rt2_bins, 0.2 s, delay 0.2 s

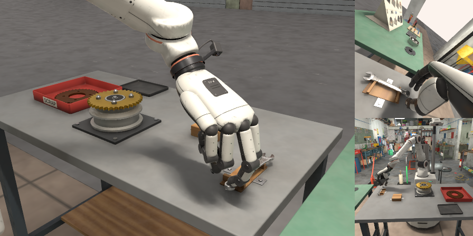R 496 -421 57, 0 -3 -100, -12 -99 3, 33, tips 22 39 177, 34 93 178, 9 93 178, -14 57 94, -30 55 85. Base. Camera 18 -751 409, 66 64 -39, 69 -73 -1

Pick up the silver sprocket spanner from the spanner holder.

0 130 127 126 128 128 124 195 128 128 128 128 128 128 128 128 128 128 128 128 128 128 128 128 128 128
